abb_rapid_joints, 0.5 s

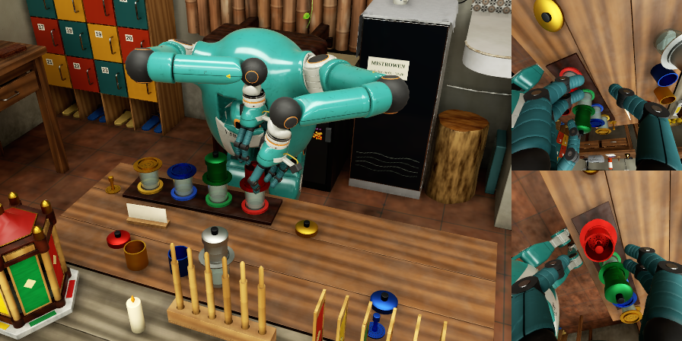R joints 133 26 -75 98 107 -89 122, 364 112 958, 1 0 -100, 94 -35 1, 76, tips 0 -47 145, 12 46 147, -12 46 147. L joints 114 74 -74 98 -63 86 24, 501 179 951, -12 -26 -96, 90 -44 1, 33, tips 0 25 145, 12 -25 146, -12 -25 146. Torso joints 385. Base. Camera 1580 524 1723, -80 -27 -54, -31 95 -2
T_ROB_R: MoveAbsJ [133.0,26.0,-75.4,97.9,106.7,-88.8,121.6], vmax, fine, tool0;
T_ROB_R: g_MoveTo 75.6;
T_ROB_R: Set_thumb [0.0,-46.9,145.5];
T_ROB_R: Set_index [11.5,45.9,146.7];
T_ROB_R: Set_middle [-11.5,45.7,146.7];
T_ROB_L: MoveAbsJ [114.3,74.1,-74.0,98.0,-63.0,85.8,24.4], vmax, fine, tool0;
T_ROB_L: g_MoveTo 33.3;
T_ROB_L: Set_thumb [0.0,25.5,144.9];
T_ROB_L: Set_index [11.5,-24.8,146.3];
T_ROB_L: Set_middle [-11.5,-25.1,146.2];
Set_torso [384.6];
Set_base [0.0,0.0,0.0];

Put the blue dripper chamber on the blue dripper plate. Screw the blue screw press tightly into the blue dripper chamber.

T_ROB_R: MoveAbsJ [133.4,26.1,-75.1,97.5,107.1,-89.2,121.3], vmax, fine, tool0;
T_ROB_R: g_MoveTo 75.8;
T_ROB_R: Set_thumb [0.0,-47.2,145.4];
T_ROB_R: Set_index [11.5,45.5,146.6];
T_ROB_R: Set_middle [-11.5,45.6,146.6];
T_ROB_L: MoveAbsJ [119.9,66.0,-79.8,92.7,-77.2,90.7,27.9], vmax, fine, tool0;
T_ROB_L: g_MoveTo 35.7;
T_ROB_L: Set_thumb [0.0,26.7,145.6];
T_ROB_L: Set_index [11.5,-25.8,146.6];
T_ROB_L: Set_middle [-11.5,-26.0,146.5];
